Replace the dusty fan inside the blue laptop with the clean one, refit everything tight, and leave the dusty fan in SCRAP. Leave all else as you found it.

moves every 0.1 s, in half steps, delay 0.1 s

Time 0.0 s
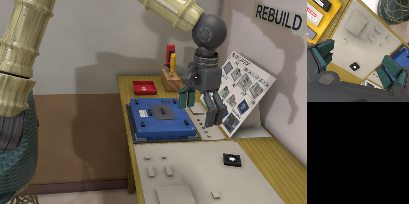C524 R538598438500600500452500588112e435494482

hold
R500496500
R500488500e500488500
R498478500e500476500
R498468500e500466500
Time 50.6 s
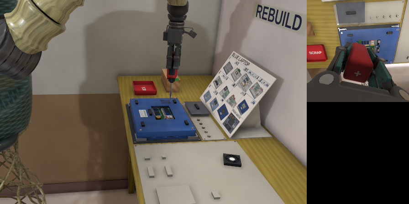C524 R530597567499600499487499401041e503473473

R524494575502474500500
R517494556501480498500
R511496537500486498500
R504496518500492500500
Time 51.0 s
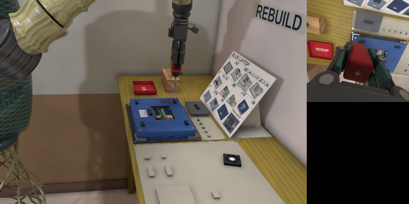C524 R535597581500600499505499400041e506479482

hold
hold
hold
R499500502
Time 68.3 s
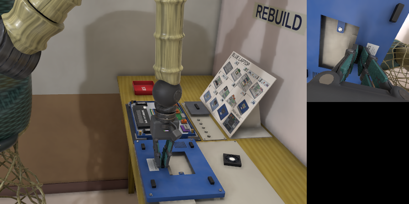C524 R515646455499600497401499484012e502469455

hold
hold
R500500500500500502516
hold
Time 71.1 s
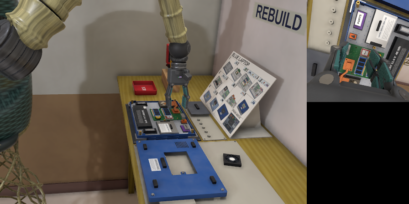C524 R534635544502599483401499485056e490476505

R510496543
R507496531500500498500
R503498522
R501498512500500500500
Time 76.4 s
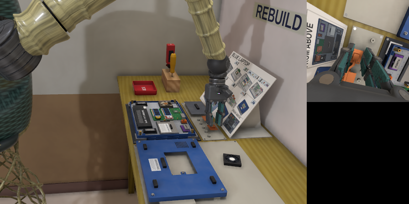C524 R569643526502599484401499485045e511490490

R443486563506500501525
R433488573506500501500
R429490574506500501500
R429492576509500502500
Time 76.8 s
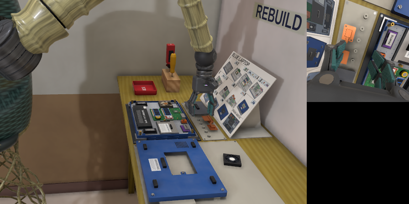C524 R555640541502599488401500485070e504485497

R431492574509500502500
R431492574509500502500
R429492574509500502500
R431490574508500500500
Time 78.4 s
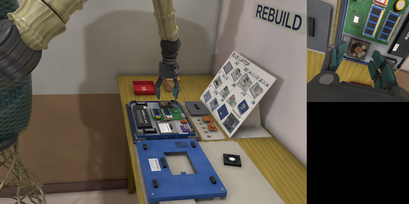C524 R524640573500600500401500485066e491483514

R498532500
R498528500
R498522500
R500512500
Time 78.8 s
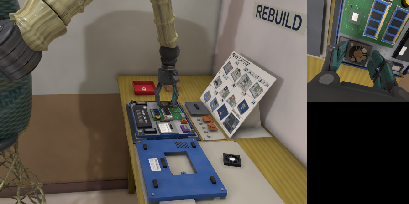C524 R524647573500600500401500485066e492487517

R500504498
hold
R500500500500500500460
R500500500500500500460
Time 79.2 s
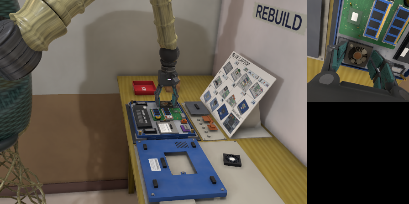C524 R524647573500600500401500485062e493488517

R498500500500500500460
R498500500500500500490
R500500500500500500490
R500500500500500500490
hold
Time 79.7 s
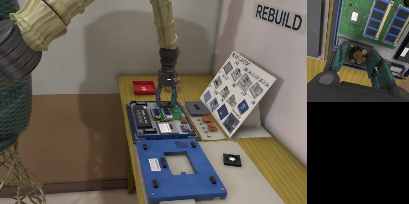C524 R524647573500600500401500485057e493488517

hold
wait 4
R500488500
R499476502500498500500
R496466507500494500500
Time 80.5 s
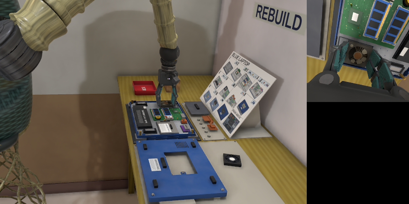C524 R524645573500600500401500484057e492486516

R491466514500488500500
R486476528500478500500
R480488539500470500500
R476492547500466500500
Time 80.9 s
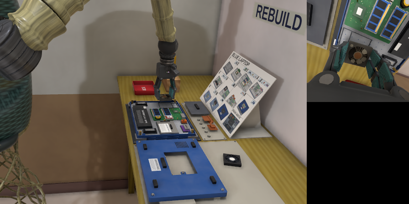C524 R520639580500600500406500466057e491484515

R473492551500466500500
R477494544500466500500
R483498533502466500500
R483498533502466500500
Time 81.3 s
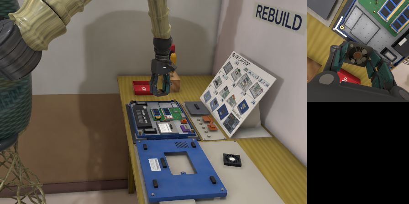C524 R516638589500600500417500445057e491486517

R482500537500466500500
R477500542500466500500
R477500542500466500500
R478500540500466500500
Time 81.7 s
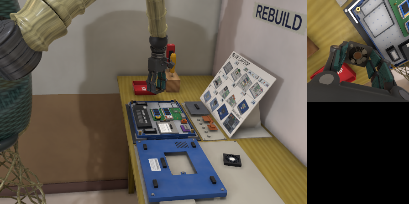C524 R512638597500600500434500425057e492490520

R479500542500466502500
R479500542500466502500
R479498542502466500500
R477500542502466500500
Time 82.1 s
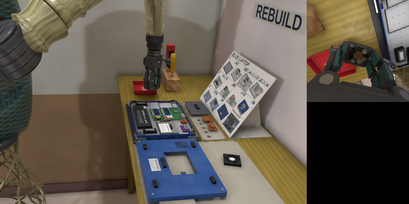C524 R507638607500600500457500410057e493495523

R479498542500466500500
R479500542500466500500
R479500542500466500500
R477500542500466500500
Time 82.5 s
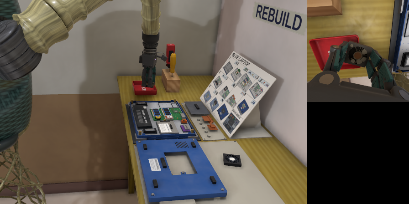C524 R502638616500600500482499402057e493500527

R479500542502468500500e506528515
R480500538502468500500
R481498535500470500500
R484500528500478500500
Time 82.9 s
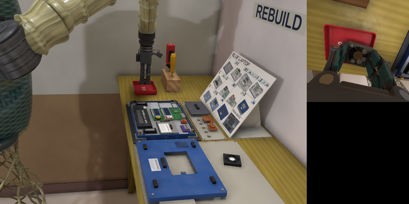C524 R498638625500600500507500400057e493505531

R490500519500486500500
R496500507
R499500502502498500500
hold
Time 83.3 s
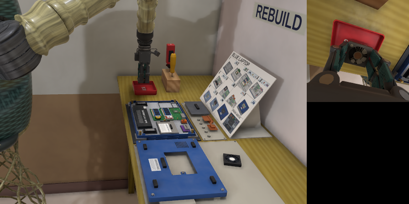C524 R497638627500600500513500401057e493507532

R498498500500500500500
hold
R500502500
R500520500
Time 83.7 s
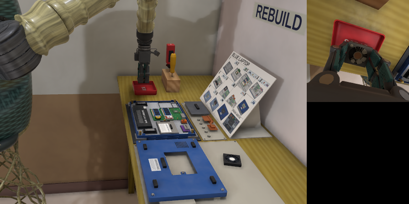C524 R496639627500600500513500401057e493507532

R500538500
R500546500
R500544500
R500534498
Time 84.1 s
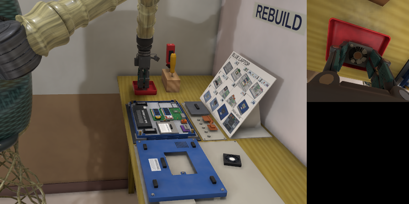C524 R496648627500600500513500401057e493513535

R500522500500500500500
R500510500
hold
hold
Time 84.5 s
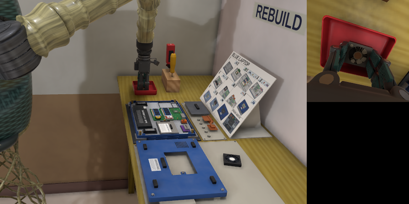C524 R497651627500600500513500401057e493514536

R500500500500500500510
R500500500500500500509
hold
hold
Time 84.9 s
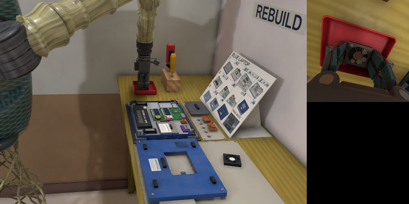C524 R497651627500600500513500401066e493515536

R500496500
R500478500
R500460498500500500510
R504450489500504500500
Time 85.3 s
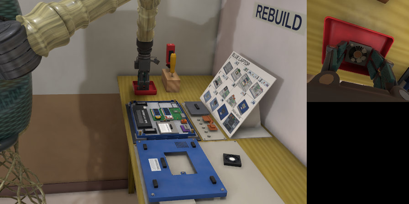C524 R497647627500600500513500401066e493512535

R512452473500508500500
R530470442500518500500
R544490416498528500500
R550498404498534500500e529464440
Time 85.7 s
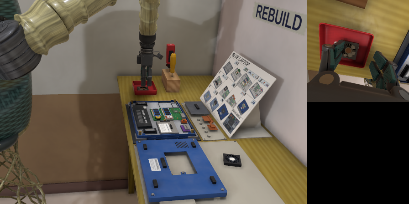C524 R503640615500600500500500400076e496502526

R549500402500534500500e527466438
R547500403500532500500e521464442
R547498403498532500500e518466445
R549500402498534500500e516468445
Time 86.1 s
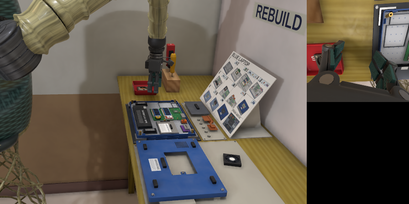C524 R514640593500600500474500403076e501494512

R550500404500532500500e514472445
R549500402500532500500
R549498402498534500500
R548498405498532500500
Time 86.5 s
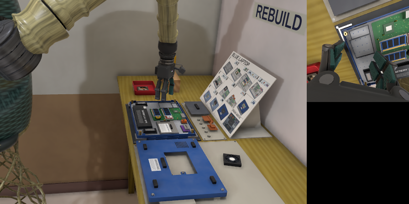C524 R525640572500600501450500413076e504488499

R550500404498532500500
R549500402498532500500
R547500403498532499500
R548498405500534498500
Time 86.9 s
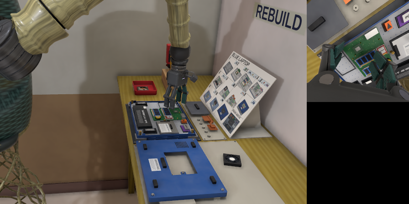C524 R536640550500600500430500428076e507483487

R548498405500534500500
R549500402498532500500
R549500402498532500500
R550498404498532499500
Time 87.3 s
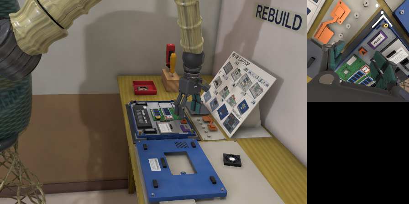C524 R547640528499600500414500449076e510481473

R548500405498532499500
R548498405500534500500
R547500403500534500500
R549500402498532500500
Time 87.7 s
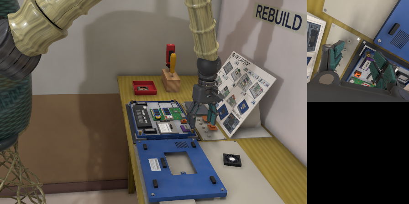C524 R558640507499600501404500472076e512481460

R550500404498532499500
R548498405498532499500
R548496405500532498500
R546498407500532500500
